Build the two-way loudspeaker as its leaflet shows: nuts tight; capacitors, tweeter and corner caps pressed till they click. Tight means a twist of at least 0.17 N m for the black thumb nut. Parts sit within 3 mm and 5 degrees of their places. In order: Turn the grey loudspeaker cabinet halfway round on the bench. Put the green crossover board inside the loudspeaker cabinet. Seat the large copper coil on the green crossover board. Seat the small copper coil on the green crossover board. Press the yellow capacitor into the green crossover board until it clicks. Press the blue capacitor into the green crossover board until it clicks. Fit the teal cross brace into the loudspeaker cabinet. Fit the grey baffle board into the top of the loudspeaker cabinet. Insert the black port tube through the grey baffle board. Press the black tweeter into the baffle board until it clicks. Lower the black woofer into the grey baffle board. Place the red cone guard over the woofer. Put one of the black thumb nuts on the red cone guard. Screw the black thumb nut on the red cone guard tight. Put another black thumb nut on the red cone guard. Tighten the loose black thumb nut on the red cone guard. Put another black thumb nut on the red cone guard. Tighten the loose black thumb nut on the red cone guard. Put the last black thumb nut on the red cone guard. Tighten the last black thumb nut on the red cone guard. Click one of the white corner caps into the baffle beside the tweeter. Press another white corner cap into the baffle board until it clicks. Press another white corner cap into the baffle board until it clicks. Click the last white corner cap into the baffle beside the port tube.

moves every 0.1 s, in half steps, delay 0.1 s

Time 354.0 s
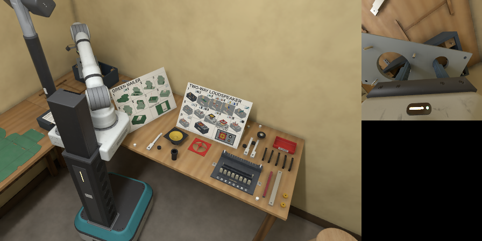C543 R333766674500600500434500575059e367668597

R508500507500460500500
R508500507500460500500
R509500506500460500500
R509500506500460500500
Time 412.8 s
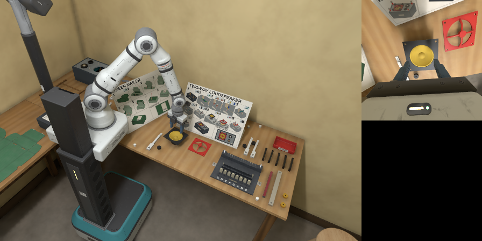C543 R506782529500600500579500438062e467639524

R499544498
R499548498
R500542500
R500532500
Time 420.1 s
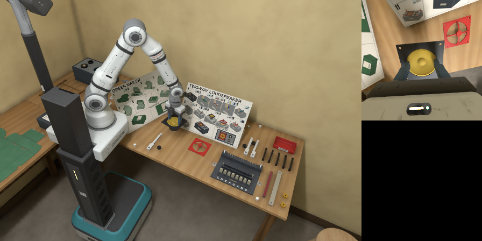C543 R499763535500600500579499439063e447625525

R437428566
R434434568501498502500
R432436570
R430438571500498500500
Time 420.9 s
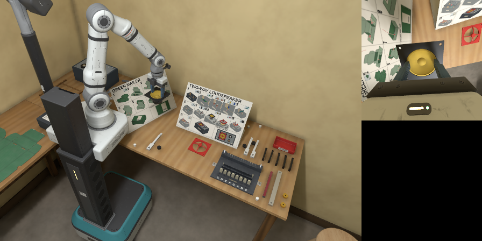C543 R472737564500600499580499440063e414615525

R428448578501498502500
R428452578
R428456580500498500500
R426462582
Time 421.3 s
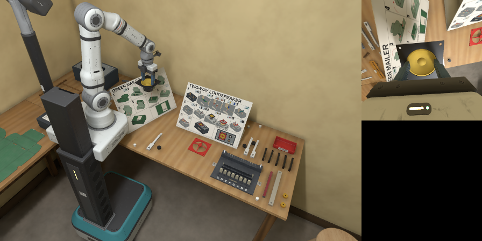C543 R457727579500600500581500441063e406614522

R424466586
R424474586501498502500
R424482586
R423494588501498502500
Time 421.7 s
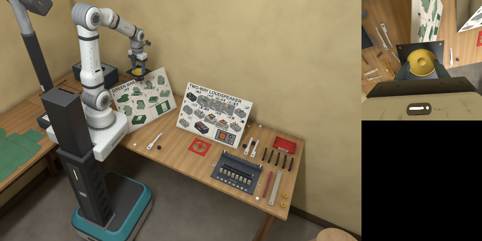C543 R441721596500600499581499442063e405614526

R423504588502498499500
R425514590
R423522588501498502500
R425528587501496502500
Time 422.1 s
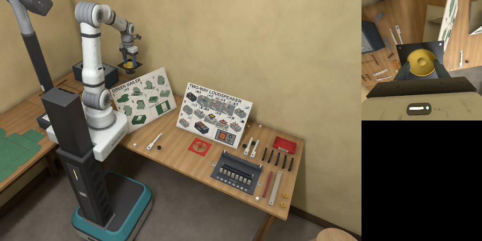C543 R425722613501600500582499443063e405616538

R425530587
R425532587500496500500
R427534586
R427536586501496502500
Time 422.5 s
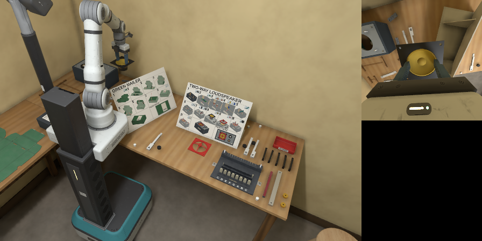C543 R410729630501600499584499445063e403622555

R427536586
R425538584501496502500
R427540583
R427542583502496499500
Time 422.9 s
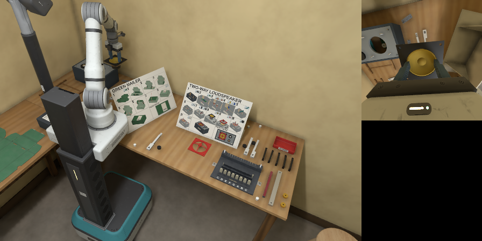C543 R395736647500600499585500447063e397630571

R427542583502496499500
R427542583500496500500
R428542585501496502500
R428542585501496502500
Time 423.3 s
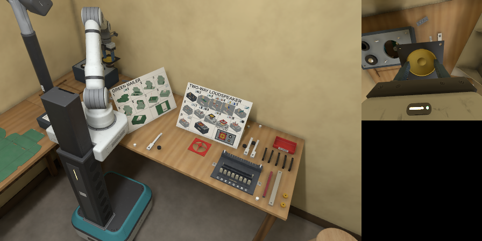C543 R380745664501600499586499449063e390643586

R429542582501496502500
R431540575
R441536568502496499500
R455526553
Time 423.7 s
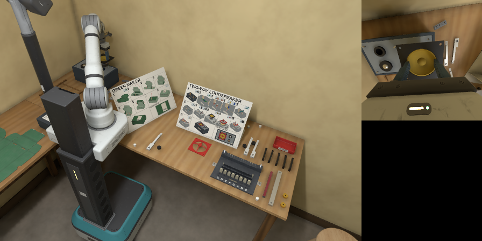C543 R366753680500600499587500451063e382660598

R469516535
R481508519501500502500
hold
hold
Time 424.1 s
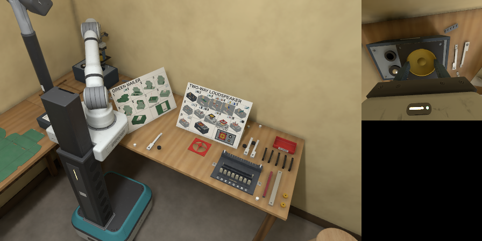C543 R360757687500600500588500452063e380667601

hold
hold
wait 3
R498502494
R493510488
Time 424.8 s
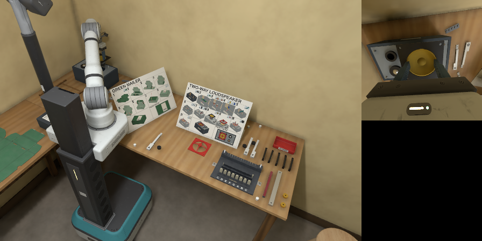C543 R360757686500600500588500452063e380667601

R488522477
R486532471
R489532471
R492528479
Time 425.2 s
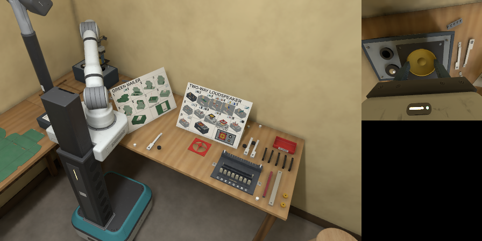C543 R357764681500600500588500452065e378665600

R495524489
R498522497
R499520498
R502516499
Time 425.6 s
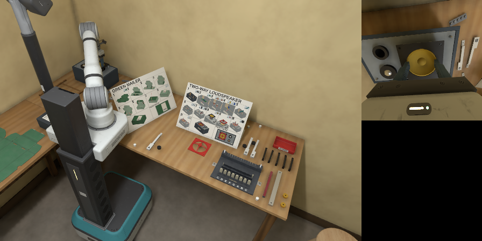C543 R357769680500600500588500452065e377667601

hold
hold
R500498500
hold
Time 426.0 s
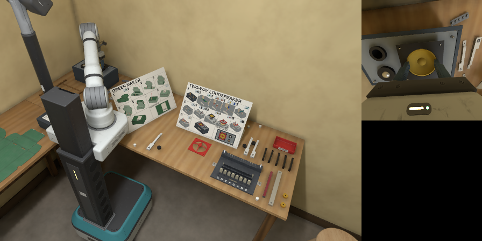C543 R357771680500600500588500452065e377668601

hold
R500506500
R500514500
R500520500
R500518500
R502512499
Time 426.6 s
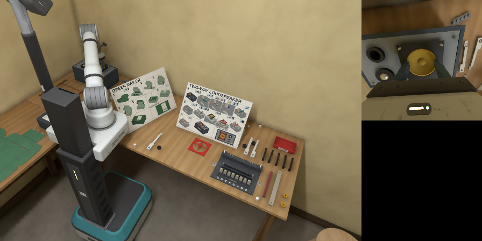C543 R357774680500600500588500452065e377670602

hold
hold
R500498500500500500500
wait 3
R500498500500500500492
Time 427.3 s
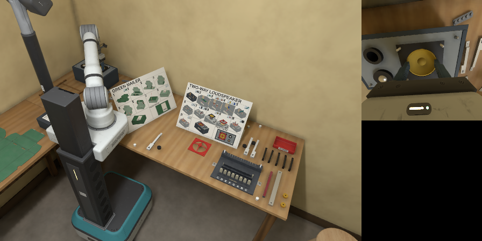C543 R357775680500600500588500452065e377670602

hold
hold
hold
R502494499
R502484499
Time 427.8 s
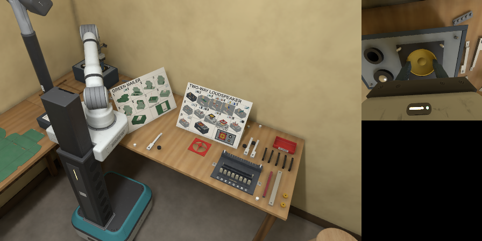C543 R357775680500600500588500452057e377670602

R505464494
R513444488
R532430472
R552428452
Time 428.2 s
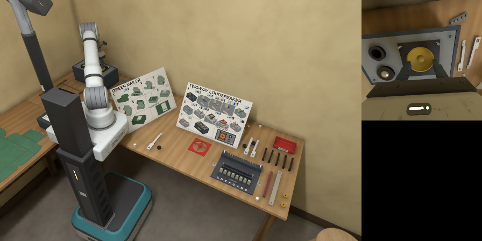C543 R359767679500600500588500452057e380662598

R567432439
R573440434
R575450430
R578456428
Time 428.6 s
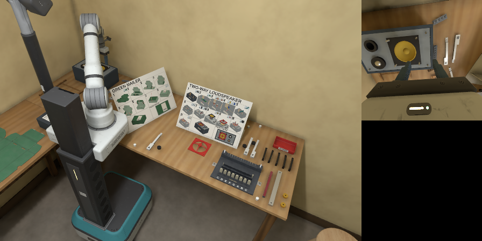C543 R372754666499600501588501452057e388645587

R582460425
R582462425
R582464425497502500500
R582466425
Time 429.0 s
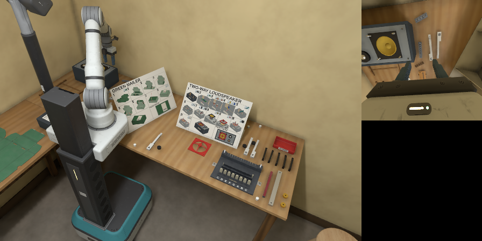C543 R389746651499600500588501452057e396632574

R582470425
R583470424
R584472426
R584472426
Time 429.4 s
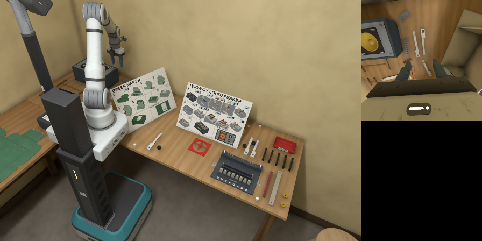C543 R406739636499600500587500452057e403624560

R583474427500502500500
R584474426
R586478425
R586480425499502498500
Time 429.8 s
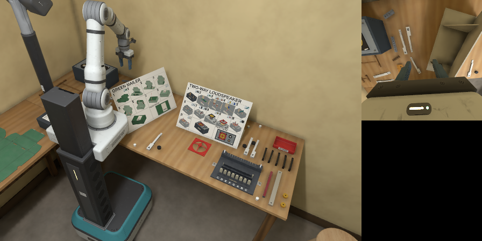C543 R424734620499600500587501451057e408619547

R587484426
R588486428499502498500
R590492429499502498500
R590500429499504498500
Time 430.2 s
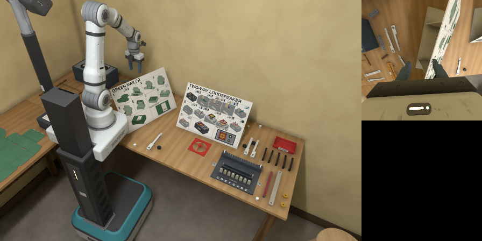C543 R442731605499600500586501450057e411616537

R590512429499506498500
R591524431499508498500
R589532432500510500500
R588538433500514500500
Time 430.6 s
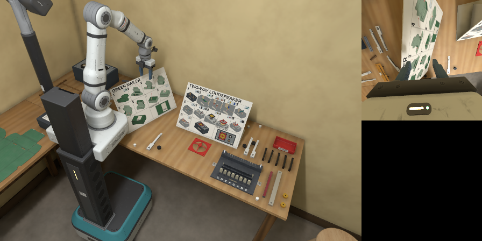C543 R460734590500600500584500446057e417617534

R584542431499516498500
R584546431499516498500
R583548434499518498500
R583548434499518498500
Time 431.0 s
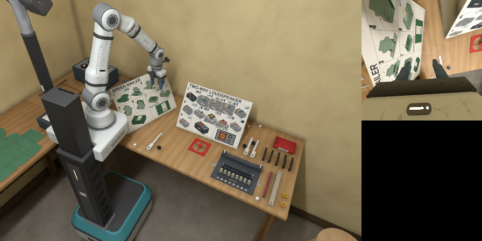C543 R477743576499600500578501437057e427619535

R582550432499520498500
R581550431499520498500
R581552431499520498500
R582552432499520498500
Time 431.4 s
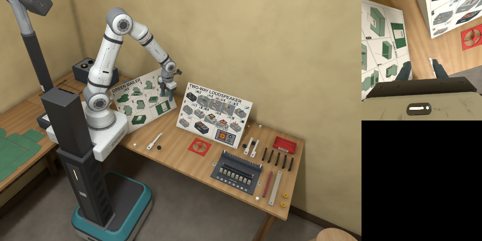C543 R493753562499600500568500427057e442624535

R582554432499522498500
R580554434499522498500
R580554434499520498500
R579554432500520500500
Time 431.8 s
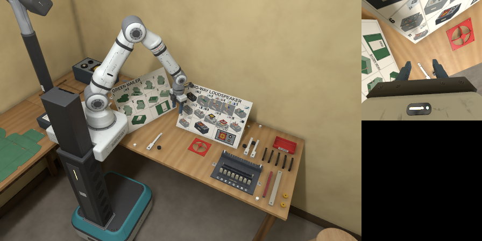C543 R509764548500600500557500418057e457633531

R579554432500522500500
R579552432499522498500
R579552432499522498500
R578552433499520498500
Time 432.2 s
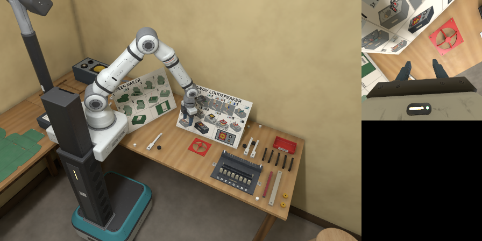C543 R526774534499600500544500410057e472644525

R573550437500520497500
R563544444500518497500
R550534456499514498500
R533522471500508500500
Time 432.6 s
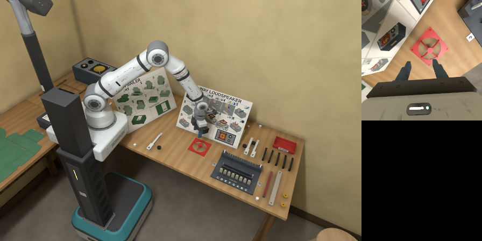C543 R540784522500600500531500405057e482655518

R518512484500504500500
hold
hold
hold
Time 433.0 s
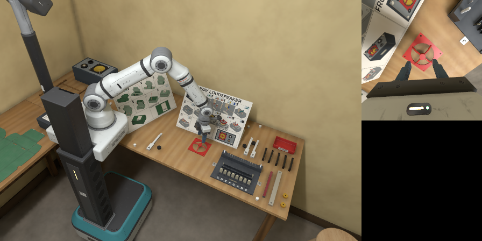C543 R543787519500600500528500404057e483657517

hold
hold
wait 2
R500508500500500500485
R500518500
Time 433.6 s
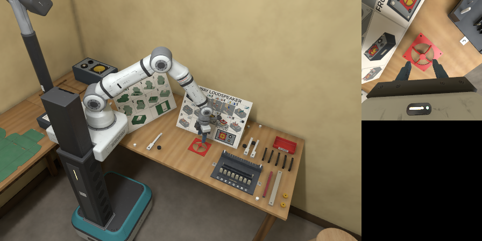C543 R543787519500600500528500404056e483658517

R500534497
R499546496500502500500
R498550497
R499544498
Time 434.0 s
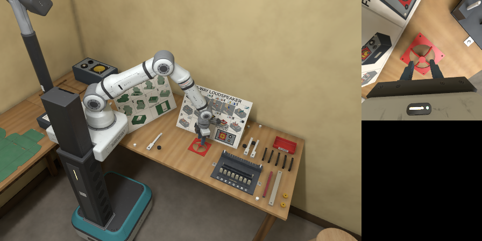C543 R543795518500600500528500404042e487663517

R499536498
R499532498
R499526498
R500520500
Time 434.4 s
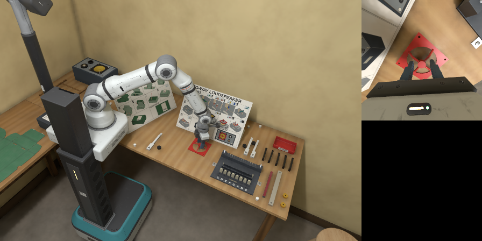C543 R543802518500600500528500404042e490668517

R500510500
hold
hold
hold
hold
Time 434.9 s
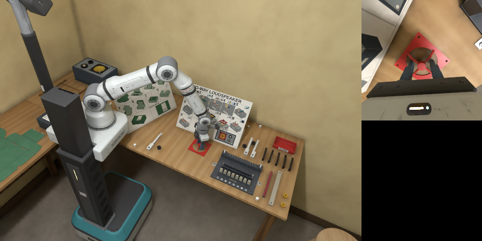C543 R543804518500600500528500404042e490669517

hold
hold
R500500500500500500493
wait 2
R500500500500500500493
hold
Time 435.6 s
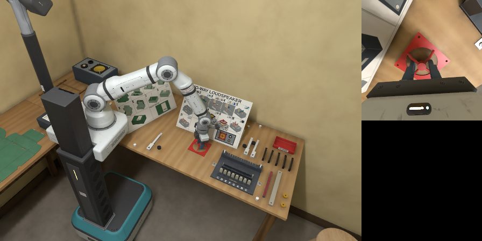C543 R543804518500600500528500404029e490669517

R500500500500500500493
hold
hold
R500494500
R500484500500500500493
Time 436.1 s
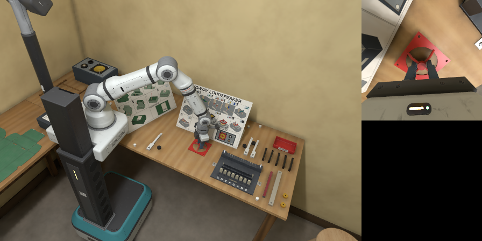C543 R543804518500600500528500404027e490669517

R500466500500500500504
R500446500
R500428500
R498414501
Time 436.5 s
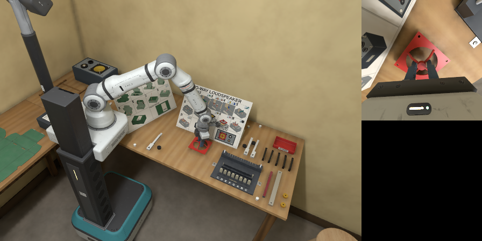C543 R543796518500600500528500404027e486662517

R488410511
R468410528
R450416544
R437424556
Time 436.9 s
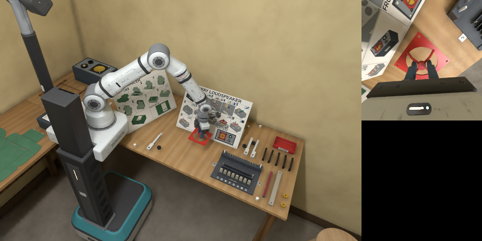C543 R539777522500600500528500404027e475647519

R430434564
R425438567
R424442568
R422446567
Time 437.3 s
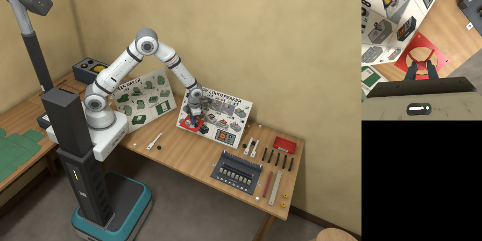C543 R524764535500600500528500404027e461635526

R422448570
R420450571500500500500
R420450571
R420452571
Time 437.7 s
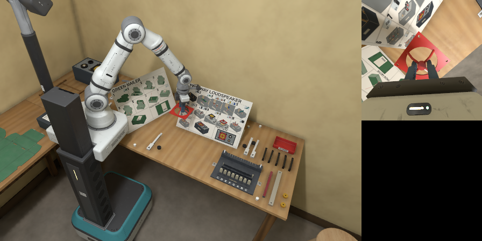C543 R508753549501600500528499404027e445625531

R422454572
R420456574
R419458572
R419458572
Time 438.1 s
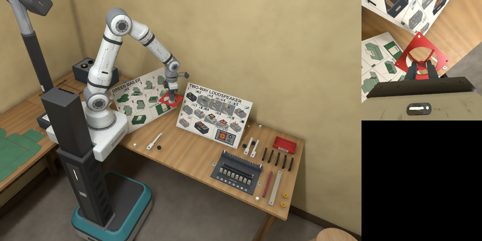C543 R491744564501600500528499404027e431620532

R417460573
R417462576
R417464576
R417466576
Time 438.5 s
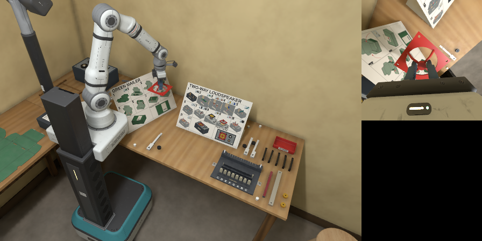C543 R474736579501600500528499404027e419617532

R417470576
R415474577
R415480577
R414486578
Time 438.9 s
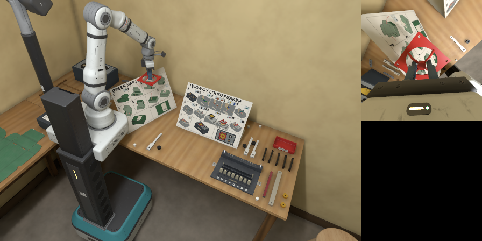C543 R456730594501600500528500404027e412616534

R411492578
R411500578
R412508579
R414516578
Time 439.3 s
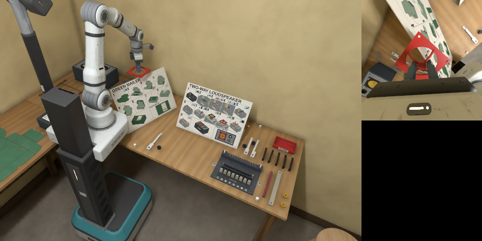C543 R438729609501600500528500404027e409617540

R415522580
R415524580
R415528580
R416532579500500500500
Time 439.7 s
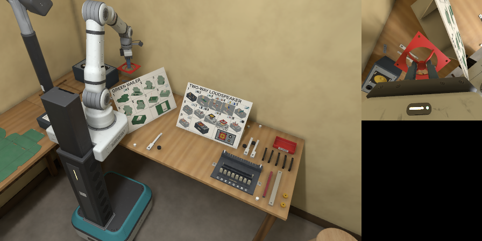C543 R420733625500600500528500404027e406621553

R416534579
R416536579
R418538578
R419542579
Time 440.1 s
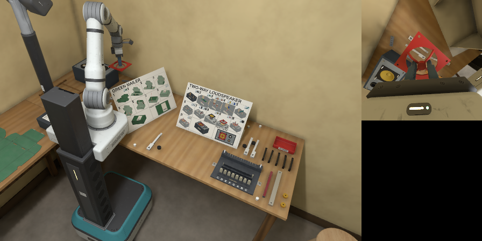C543 R403740640501600499528499404027e400628567

R419544579
R419544579
R420542576
R420544576
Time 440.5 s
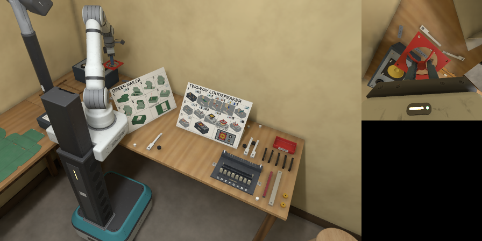C543 R386748656501600499528499404027e392639582

R420544576
R420544576
R424540573
R433536564
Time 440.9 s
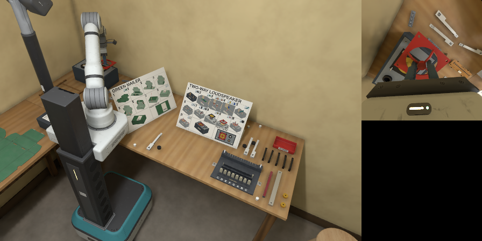C543 R369757671501600499528499404027e384654594

R449528549
R466520532
R483510517
hold
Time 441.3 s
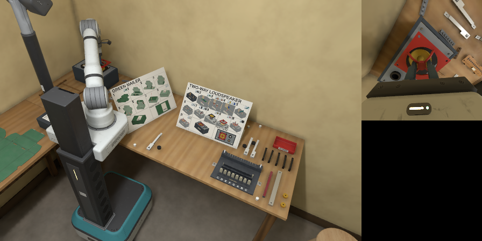C543 R360762680500600500528500404027e379664599

hold
hold
hold
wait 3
R490504497500498500500
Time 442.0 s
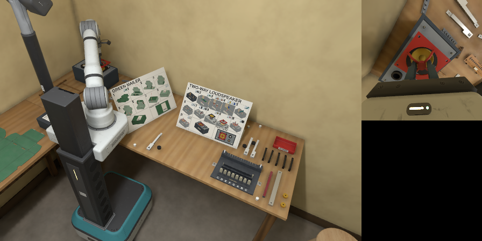C543 R359762681500600500528500404027e379664599

R484512495501498502500
R484520495
R489524495
R496524498
